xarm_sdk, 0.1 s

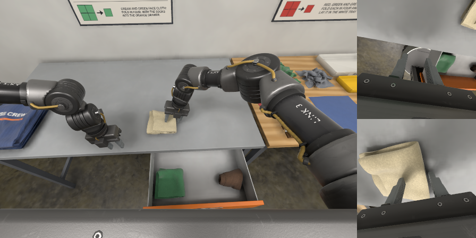R 572 33 849, -2 26 -97, 7 -96 -26, 54. L 402 265 902, 0 -14 -99, 5 -99 14, 39. Base. Head 0 54. Camera 123 1 1486, 58 0 -81, 0 -100 0
right.set_servo_cartesian([571.6, 33.3, 848.6, -164.9, 0.1, 4.0])
right.set_gripper_position(419)
left.set_servo_cartesian([402.1, 265.4, 901.5, 171.9, 0.3, 3.0])
left.set_gripper_position(303)
base.move(0.0, 0.0, 0.0)
head.move(0.1, 54.4)

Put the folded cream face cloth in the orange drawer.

right.set_servo_cartesian([572.4, 32.8, 846.8, -164.9, 0.0, 4.0])
left.set_servo_cartesian([402.2, 265.2, 901.5, 171.9, 0.3, 3.0])
base.move(0.1, 0.0, 0.0)
